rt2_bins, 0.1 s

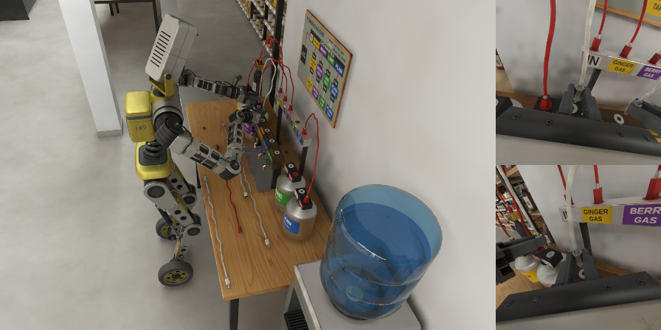R 530 102 269, 77 57 -28, 59 -81 0, 16. L 537 223 278, 96 -7 -29, -7 -100 0, 16. Base. Camera 65 -1419 1321, 19 72 -67, 97 -22 4

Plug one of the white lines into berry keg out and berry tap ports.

0 128 128 123 128 128 128 254 128 128 123 128 128 128 254 128 128 128
